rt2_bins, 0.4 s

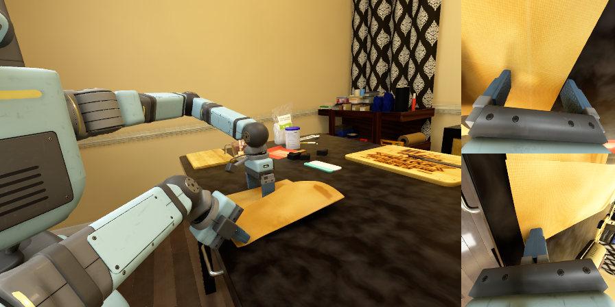R 431 296 16, 37 57 -73, 40 62 68, 0. L 386 540 13, 2 -2 -100, -75 66 -2, 89. Camera 645 -96 310, -47 85 -24, 88 46 -10

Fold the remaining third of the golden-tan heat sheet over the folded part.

0 128 128 128 128 128 128 255 139 118 128 128 128 128 15
